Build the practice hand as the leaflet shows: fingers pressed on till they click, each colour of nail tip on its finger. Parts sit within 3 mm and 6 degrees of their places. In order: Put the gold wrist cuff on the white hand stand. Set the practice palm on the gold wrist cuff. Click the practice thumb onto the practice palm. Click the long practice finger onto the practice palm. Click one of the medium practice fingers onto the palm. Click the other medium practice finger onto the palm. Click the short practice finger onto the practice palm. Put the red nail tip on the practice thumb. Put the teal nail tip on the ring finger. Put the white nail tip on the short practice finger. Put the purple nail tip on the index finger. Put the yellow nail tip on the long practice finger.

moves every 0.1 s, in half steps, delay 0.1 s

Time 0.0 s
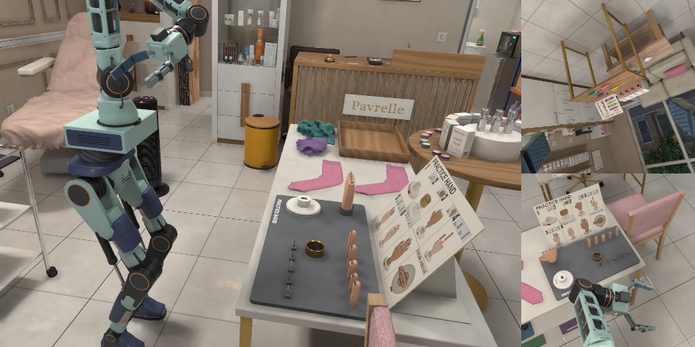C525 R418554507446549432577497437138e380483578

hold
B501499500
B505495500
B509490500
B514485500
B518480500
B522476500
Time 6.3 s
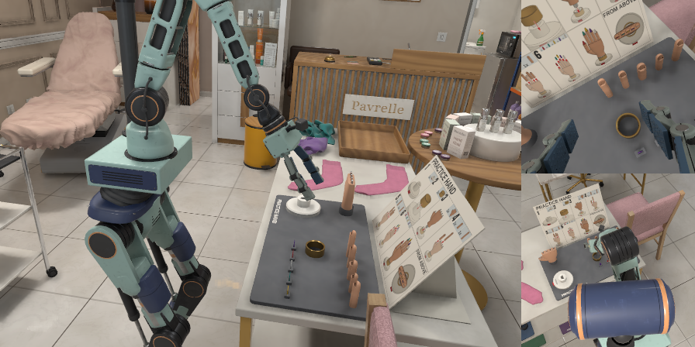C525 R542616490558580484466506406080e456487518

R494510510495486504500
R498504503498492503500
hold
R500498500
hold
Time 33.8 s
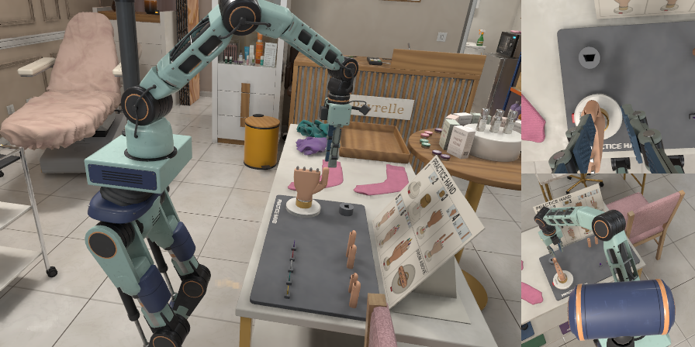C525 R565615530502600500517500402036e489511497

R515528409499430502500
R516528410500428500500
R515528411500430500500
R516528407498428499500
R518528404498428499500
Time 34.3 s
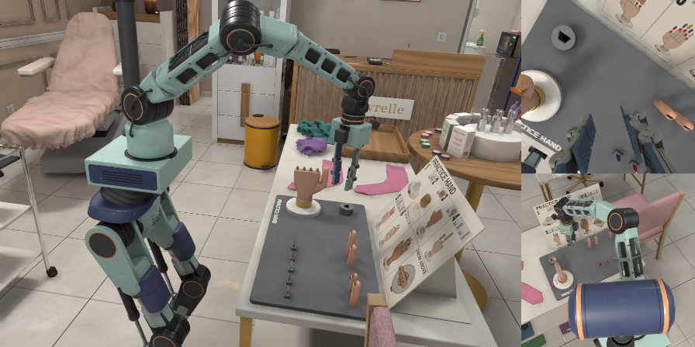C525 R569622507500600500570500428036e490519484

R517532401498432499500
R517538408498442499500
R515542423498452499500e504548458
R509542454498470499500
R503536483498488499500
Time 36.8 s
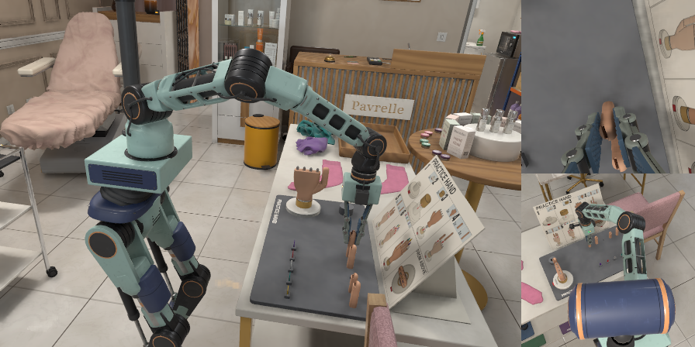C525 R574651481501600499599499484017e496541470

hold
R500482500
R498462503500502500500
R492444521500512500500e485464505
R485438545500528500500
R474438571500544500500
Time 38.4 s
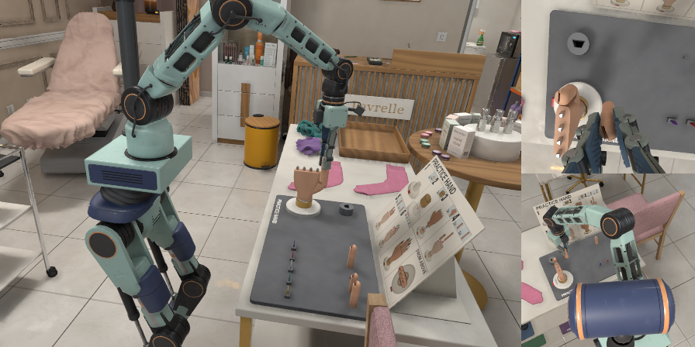C525 R556613530501600499516499401017e483504500

R474472575500542500500
R486502543502526501500
R496522514502510501500e510508499
R500522500502502501500
hold
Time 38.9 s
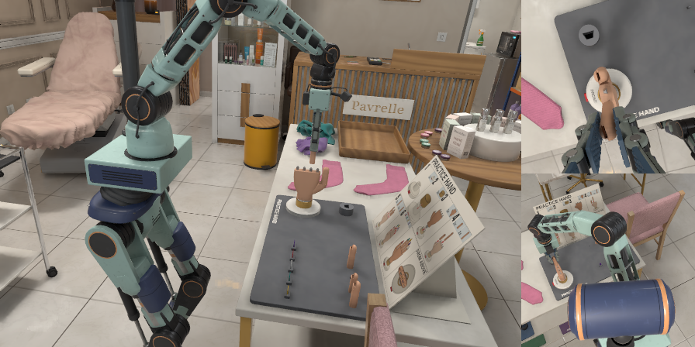C525 R551608547501600499483499402017e480500509

hold
hold
hold
R500504500
R498508499502498501500
R498510499
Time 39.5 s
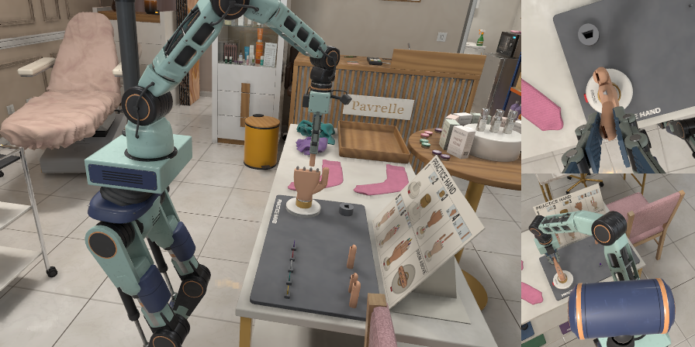C525 R551610546501600499483500402017e481501508

R498510499
R500510500
R500510500
R500512500
R500512500
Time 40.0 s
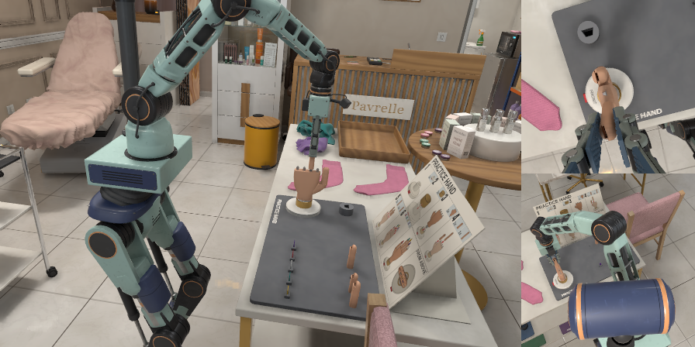C525 R551612546501600500483500401017e482502508

R500510500
R500510500
R500510500
R500514500
R500520500
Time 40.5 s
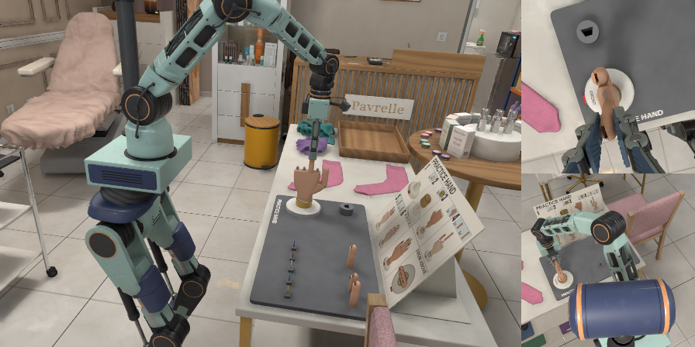C525 R551614546501600500483500401017e483503508

R502502501
R500500500
R500500500
hold
hold
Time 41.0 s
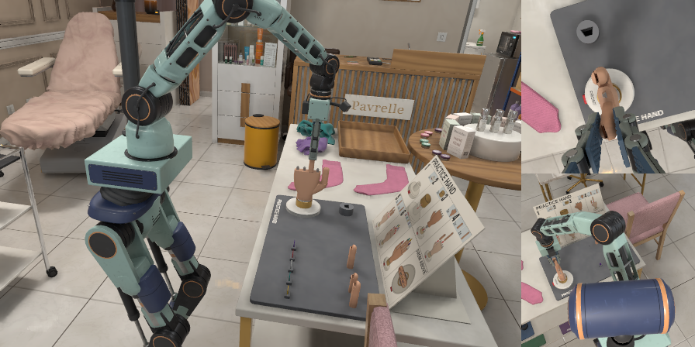C525 R551614546501600500483500401017e483503508

hold
R500500500500500500515
hold
hold
hold
hold
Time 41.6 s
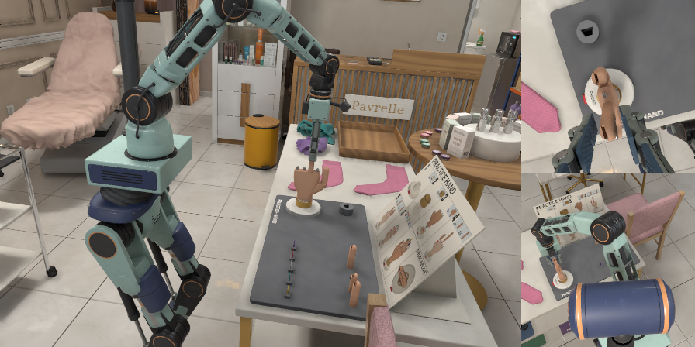C525 R551614546501600500483500401032e483503508

hold
R500480500
R500456500
R500428496500494500500
R504416481500484500504
R514452445500470500500
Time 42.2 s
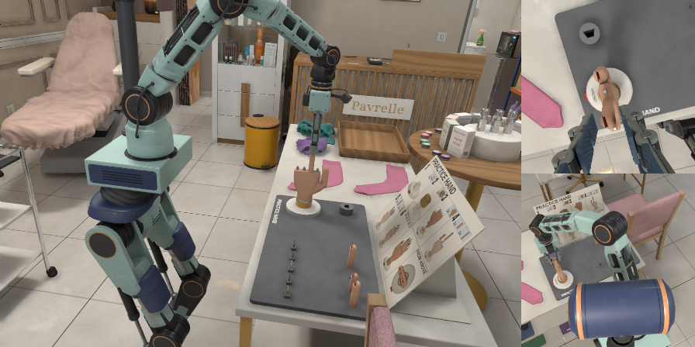C525 R551606546501600500485500401032e479500508

R525500410500458500500
R531538393501448503500
R530550390499440502500e525536431
R528554394500436500500
R527554395500432500500
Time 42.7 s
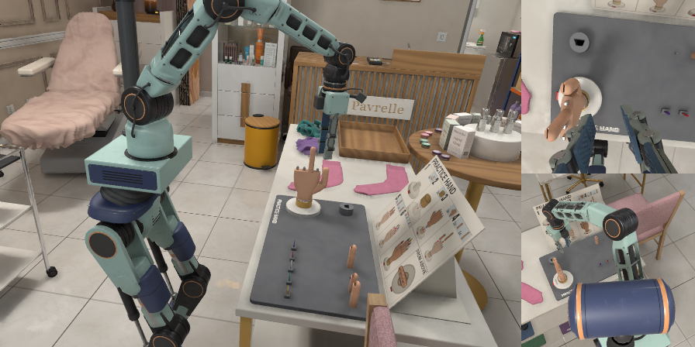C525 R557605524500600500526500403036e480503496

R529554396498430499500
R529552396498430499500
R530552395499432497500
R528554394499434497500
R528554394499438497500
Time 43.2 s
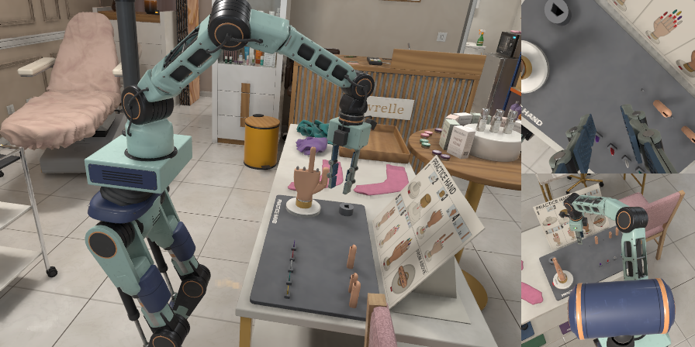C525 R565621492500600500582500443036e486519475

R528552398498444499500e513566447
R525554410497454498500
R521554429498466496500
R512546461499482497500
R504536489498492499500
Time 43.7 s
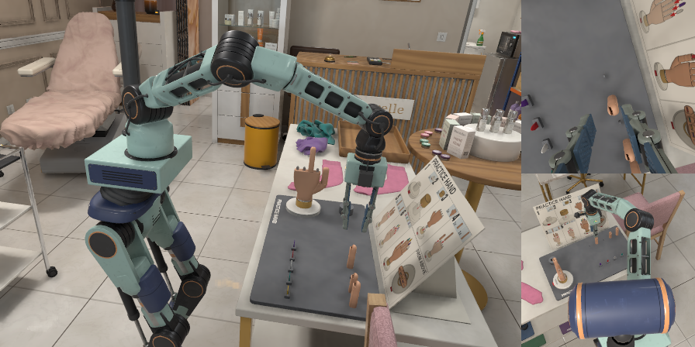C525 R571635470501600499598499481036e489533466

R502520501
hold
hold
hold
R499518502
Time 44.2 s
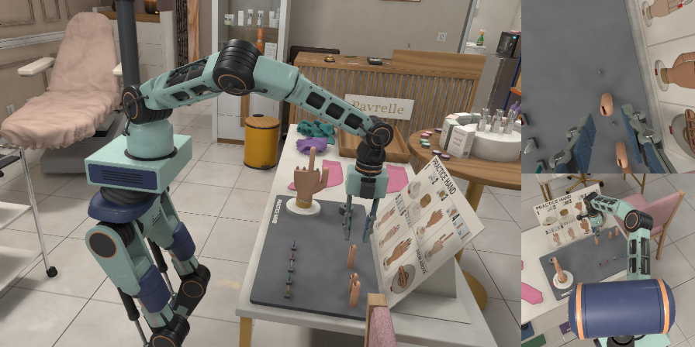C525 R572640468501600498599499484036e490536465

R498538503
R498552503
R499554502
R498548499
R500536500
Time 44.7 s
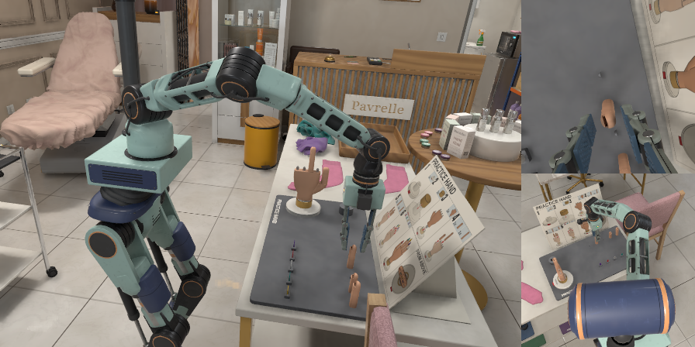C525 R572649469501600498599499484036e492541465

R500518500
hold
hold
R500500500500500500464
hold
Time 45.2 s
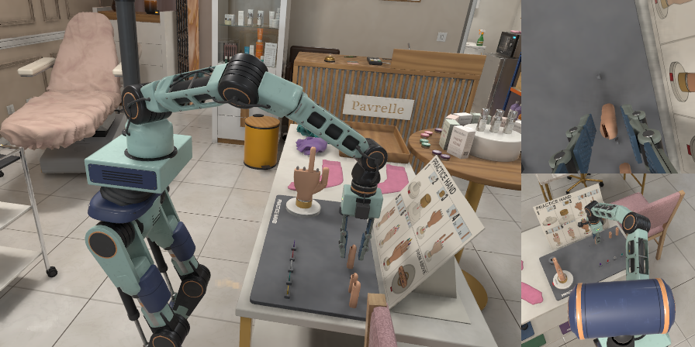C525 R571654469501600498599499484036e493543465

hold
hold
hold
hold
hold
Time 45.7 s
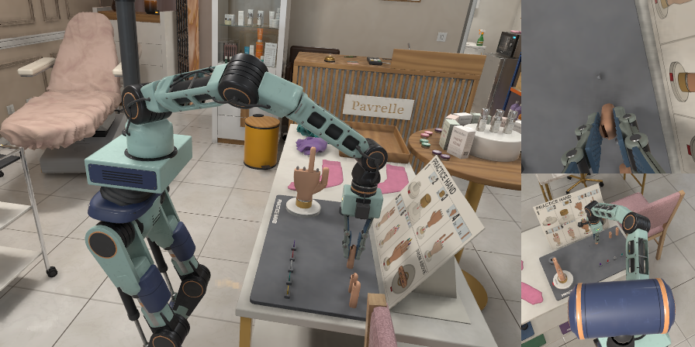C525 R571654469501600498599499484017e493543465

hold
R500484500
R500464500e489484496
R499442502500508500500
R497428505500518500500
R497410521502528501500
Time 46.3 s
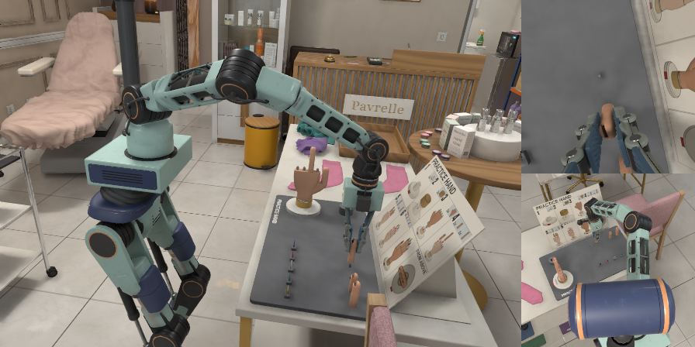C525 R571645469501600498598498480017e490536465

R492402537501538503500
R490406557501546503500
R486420575502550501500
R484436590502556501500e487444546
R480450600501558503500e492452549
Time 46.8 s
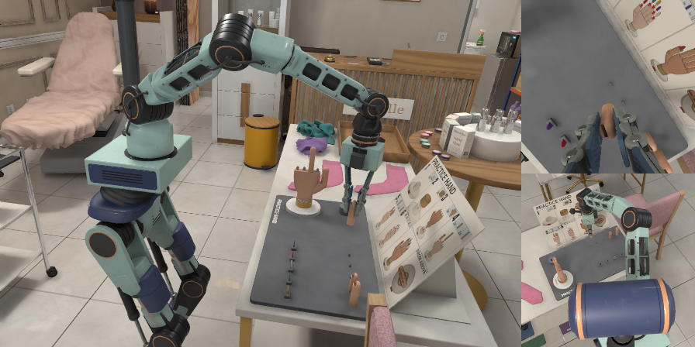C525 R569621483501600499582498443017e486519476

R482462605501560503500e495456555
R481466607500562500500e495458560
R481466607500560500500
R479466606502558501500
R479466609502558501500
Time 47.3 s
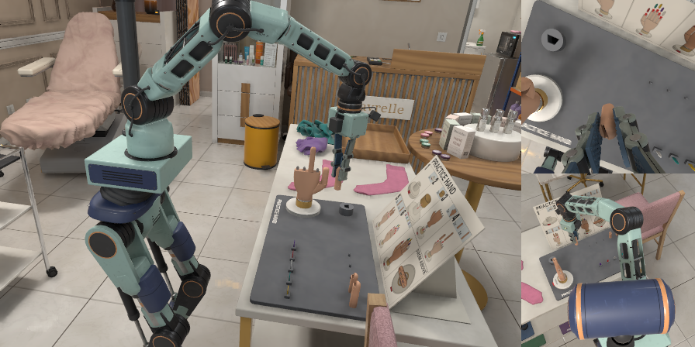C525 R563611512501600499539499408017e484508492

R479466609500556500500
R481468607500550500500
R481474603502546501500
R485506580502536501500
R492538549500526500500e517510519
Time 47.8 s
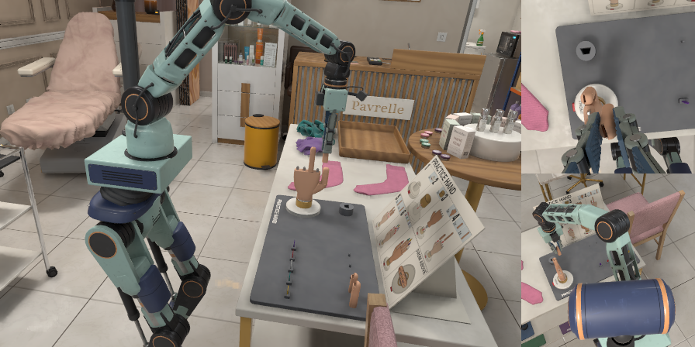C525 R558603538501600499496499400017e483503506

R497546524501516498500
R500534507
R498518499
hold
hold
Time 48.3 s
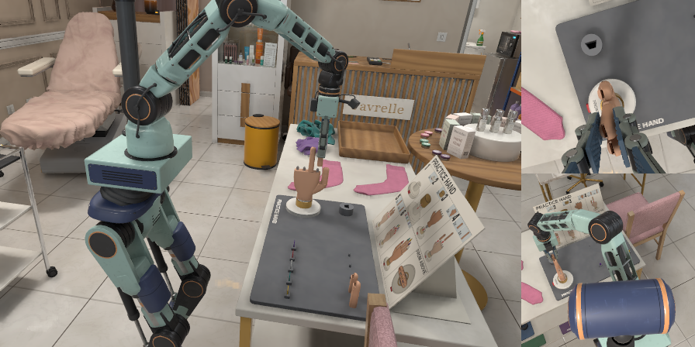C525 R557612545501600500483500401017e486505508

hold
R500500500
R497504501
R495506501502500501500
R495508501
R496510500
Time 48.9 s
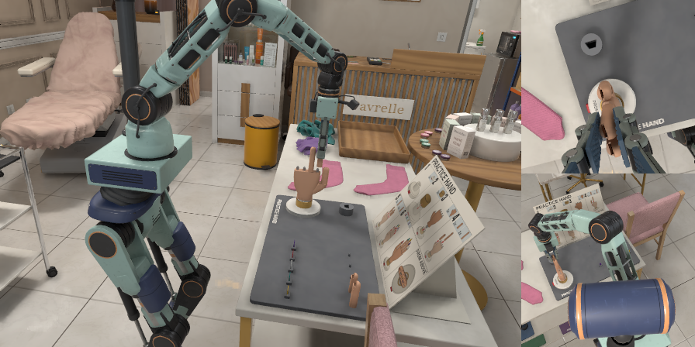C525 R557613545501600500483500401017e486505508

R496510500
R498510499
R500510500
R500510500
R500510500
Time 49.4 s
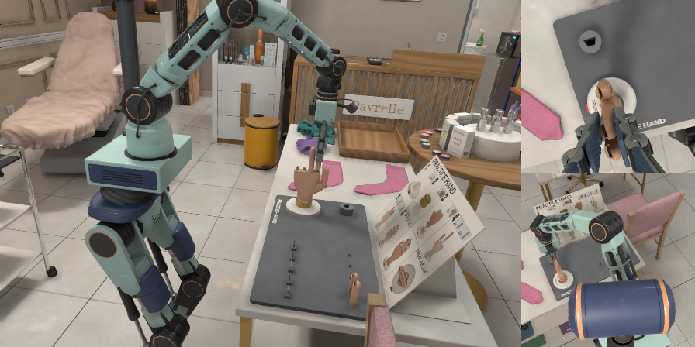C525 R556615545501600500483501401017e486505508

R500510500
R500510500
R500510500
R500512500
R500516500
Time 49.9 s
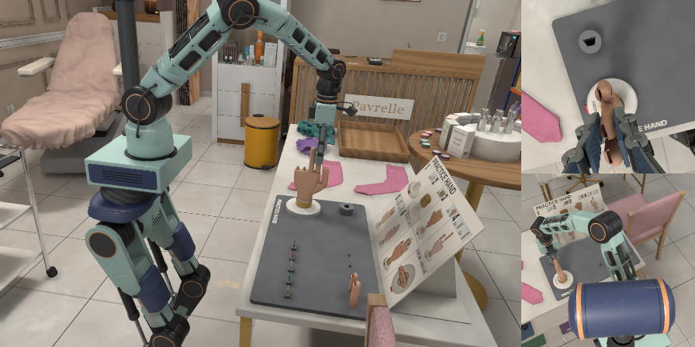C525 R556617545501600500483501401017e487506508

R497520501
R502500501500500500500
R500500500
R500500500500500500500
hold
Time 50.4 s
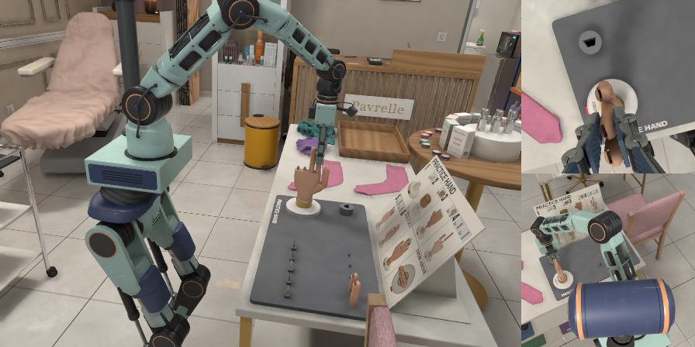C525 R556618545501600500483500401017e487506508

hold
hold
R500500500500500500515
hold
hold
hold
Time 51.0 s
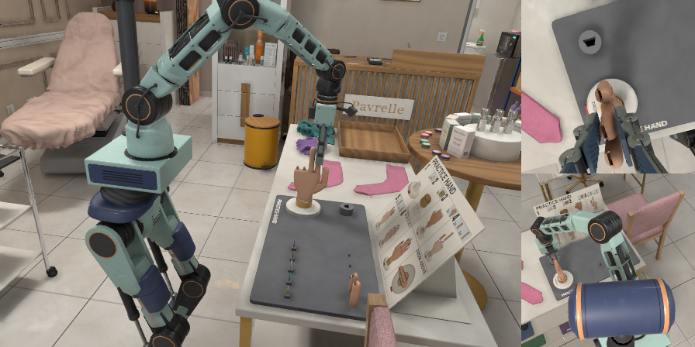C525 R556618545501600500483500401026e487506508

hold
hold
R499480502
R498456499
R500426493500494500500
R502412478502488501504
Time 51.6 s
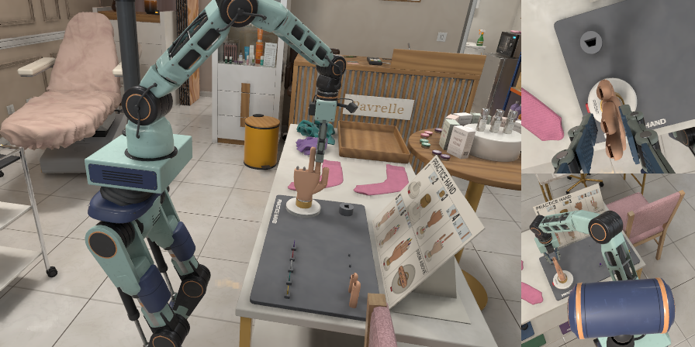C525 R556613545501600500483500401032e485504508

R506444439501478503500
R510490401499468502500
R512524382499462502500e497512438
R509534380500458500500
R510538382500454500500
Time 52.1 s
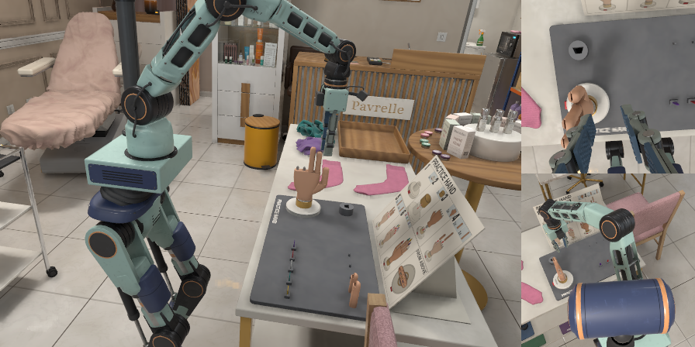C525 R558604523500600500511500401036e480503495

R510538382500450500500
R511538381500446500500
R510536382498446499500
R511538381498446499500e502542434
R510538382498446499500e500546433
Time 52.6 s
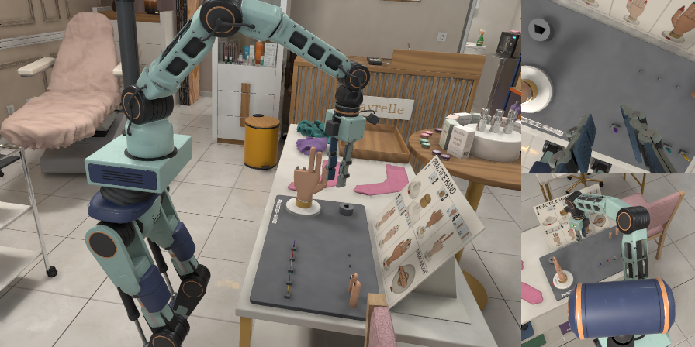C525 R560613494500600500551500414036e480509482

R510538382498446499500e500548437
R511536383498446499500
R512538382498448499500
R511538381498452499500
R510538382498456499500
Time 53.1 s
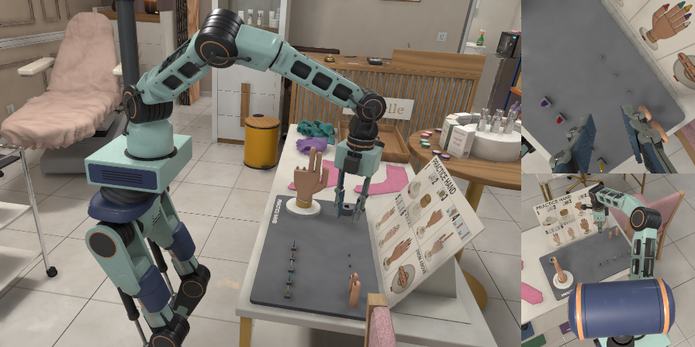C525 R563624462500600500586500450036e481523465

R510538385498460499500
R510542397499468497500
R509544415498474496500
R505542452497484498500
R504536486e502528489
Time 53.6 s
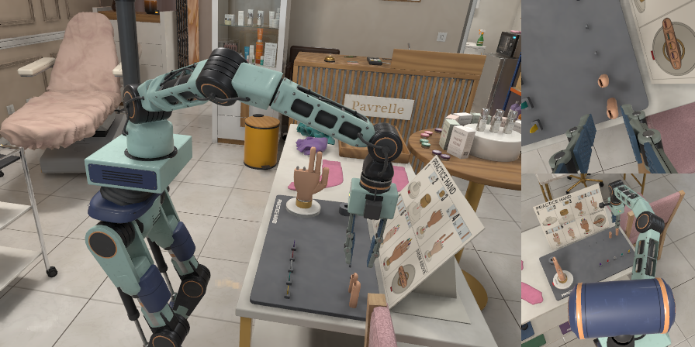C525 R565635433500600500598500481036e483541455

R502520501498498499500e499512495
hold
hold
hold
R499518502
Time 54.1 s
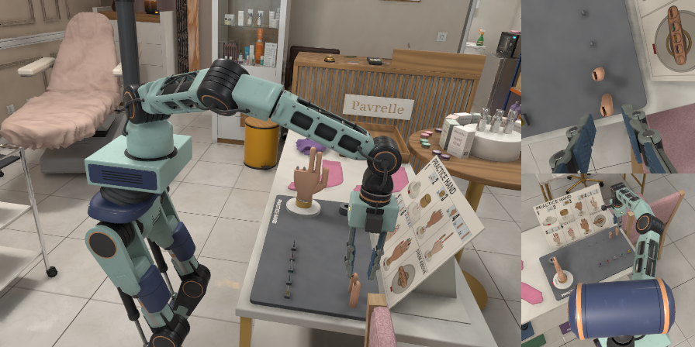C525 R565640431501600499599499484036e484544454

R496538502
R496552502
R499556502
R499548502
R500534500
